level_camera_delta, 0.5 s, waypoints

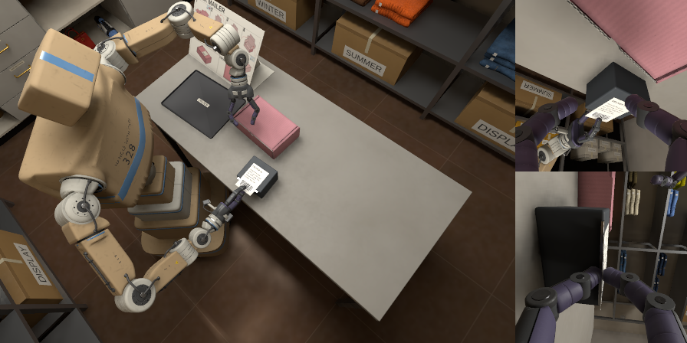R -151 1049 390, 62 10 78, 6 -99 8, 0, tips 0 -7 146, 0 8 147. L -139 959 634, 1 85 -53, 100 1 3, 46, tips 0 32 146, 0 -31 147. Base. Camera 1125, -8 91 40, 100 9 0

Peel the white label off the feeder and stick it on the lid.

R493478491t500521488i500470481 L500500500500500500501t500500500i500500500 B500500500
